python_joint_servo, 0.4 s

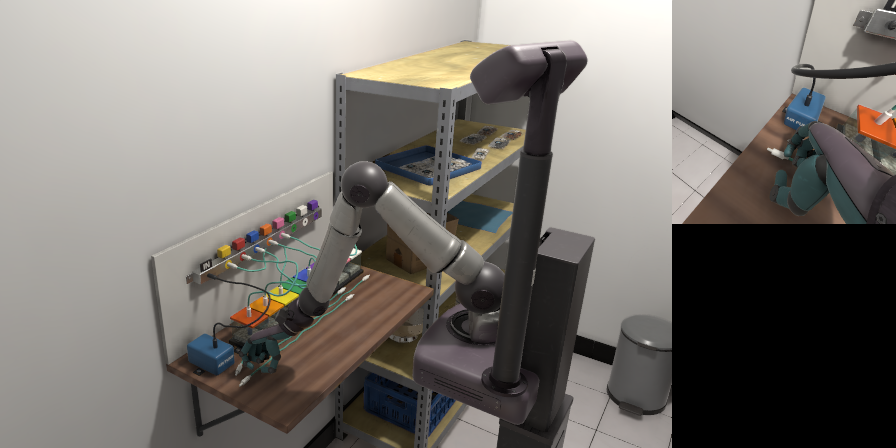R joints -24 50 -7 110 -40 -27 66, 527 242 892, -8 42 -90, 99 14 -3, 11, tips 18 28 106, 18 65 108, 7 44 74, -10 40 66, -21 39 59. Torso joints 760. Base. Camera -328 1153 1854, 51 -76 -41, -83 -56 0
arm.servo_j([-0.428, 0.867, -0.126, 1.912, -0.694, -0.465, 1.151])
arm.gripper.move(0.011)
arm.move_thumb(0.018, 0.028, 0.106)
arm.move_index(0.018, 0.065, 0.108)
arm.move_middle(0.007, 0.044, 0.074)
arm.move_ring(-0.010, 0.040, 0.066)
arm.move_little(-0.021, 0.039, 0.059)
torso.move(0.760)
base.move(0.000, 0.000, 0.000)

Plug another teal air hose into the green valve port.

arm.servo_j([-0.426, 0.903, -0.137, 1.884, -0.621, -0.511, 1.148])
arm.move_ring(-0.010, 0.041, 0.066)
arm.move_little(-0.021, 0.039, 0.060)
